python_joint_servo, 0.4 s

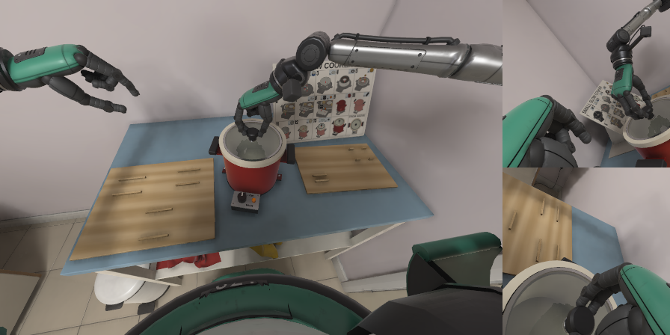R joints 107 53 -102 111 103 -49 -10, 460 -76 210, 0 0 -100, 43 90 0, 27, tips 17 26 124, 24 68 125, 6 68 125, -10 43 56, -22 42 51. L joints 32 45 2 108 107 -77 -39, 459 189 325, 21 -55 -81, -27 76 -59, 17, tips 15 -25 124, 15 -69 125, 7 -44 74, -10 -40 66, -22 -39 59. Torso joints 311. Base. Head -9 48. Camera 103 -12 510, 61 -10 -79, -16 -99 1
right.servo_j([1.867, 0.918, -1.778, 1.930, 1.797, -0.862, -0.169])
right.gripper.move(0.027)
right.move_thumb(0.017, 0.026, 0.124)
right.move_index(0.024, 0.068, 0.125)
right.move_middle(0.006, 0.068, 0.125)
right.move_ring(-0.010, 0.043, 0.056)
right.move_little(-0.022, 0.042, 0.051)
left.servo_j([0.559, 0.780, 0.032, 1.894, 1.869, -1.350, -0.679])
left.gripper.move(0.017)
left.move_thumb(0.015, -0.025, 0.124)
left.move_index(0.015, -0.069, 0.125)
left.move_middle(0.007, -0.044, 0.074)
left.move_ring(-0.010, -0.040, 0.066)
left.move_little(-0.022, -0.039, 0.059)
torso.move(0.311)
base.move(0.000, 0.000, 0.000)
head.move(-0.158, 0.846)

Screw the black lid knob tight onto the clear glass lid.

right.servo_j([1.907, 0.927, -1.820, 1.996, 1.628, -0.836, 0.132])
right.gripper.move(0.012)
right.move_thumb(0.015, 0.060, 0.110)
right.move_index(0.021, 0.050, 0.119)
right.move_middle(0.005, 0.050, 0.118)
right.move_ring(-0.011, 0.043, 0.055)
right.move_little(-0.021, 0.042, 0.051)
left.servo_j([0.562, 0.779, 0.029, 1.891, 1.867, -1.350, -0.679])
left.gripper.move(0.016)
left.move_middle(0.006, -0.044, 0.075)
left.move_little(-0.021, -0.039, 0.059)
